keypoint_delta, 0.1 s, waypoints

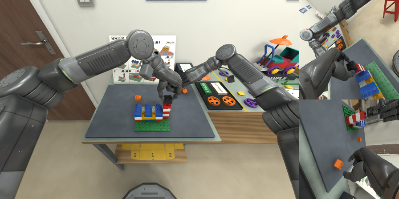R 217 363 474, -16 86 48, -88 9 -46, 23, tips 15 20 124, 15 74 125, 6 43 74, -10 41 66, -22 39 60. L 75 288 290, 0 100 0, -100 0 -2, 15, tips 16 -26 124, 16 -68 125, 6 -45 62, -10 -42 56, -22 -41 51. Base. Head 0 34. Camera 435, 0 72 70, 100 0 0

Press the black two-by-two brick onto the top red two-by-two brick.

R500499500505500500497501496t499500500i500499500m500500499r500500499l500500500 L500508499514501501486501501t501487496i501513496m500500500r500501501l500500500 B500500500 E496501
